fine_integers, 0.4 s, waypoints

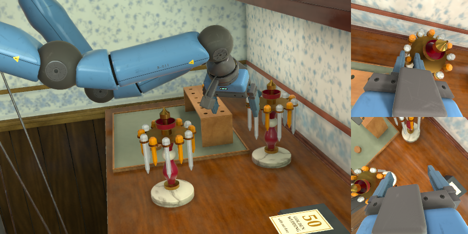R 640 227 276, 2 54 -84, 100 -4 0, 94. L 622 538 213, 63 39 -67, 53 -85 0, 26. Base. Camera 897 -709 637, -38 85 -36, 92 38 -8
64045,22680,27601,-19363,-18636,-5702,9400,62244,53816,21322,-25804,-7421,-11456,2622,0,0,0

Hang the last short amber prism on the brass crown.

64034,22681,27610,-19363,-18637,-5701,9400,62092,53694,21480,-25801,-7418,-11460,3450,2,9,4
